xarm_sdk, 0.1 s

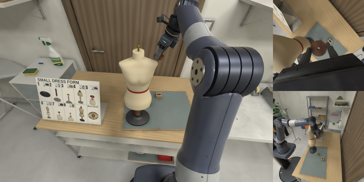R 601 92 1235, 17 30 -94, 89 -45 1, 52. Base. Head 5 46. Camera 22 160 1555, 69 6 -72, 9 -100 0
arm.set_servo_cartesian([601.4, 91.6, 1234.6, 179.3, -20.1, 63.2])
arm.set_gripper_position(405)
base.move(0.0, 0.0, 0.0)
head.move(4.9, 46.0)

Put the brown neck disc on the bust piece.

arm.set_servo_cartesian([584.1, 96.6, 1286.0, 179.7, -19.8, 63.6])
arm.set_gripper_position(329)
head.move(4.8, 46.0)
